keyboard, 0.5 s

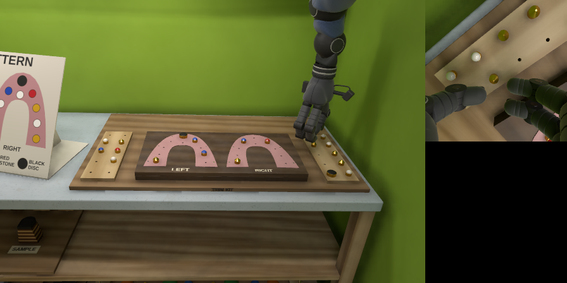R 299 430 865, 0 100 0, -62 0 -79, 24, tips 0 -24 159, 15 23 161, -15 22 160. Base. Camera 484, 2 47 88, 100 -4 0

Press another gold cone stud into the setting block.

> d2 f6
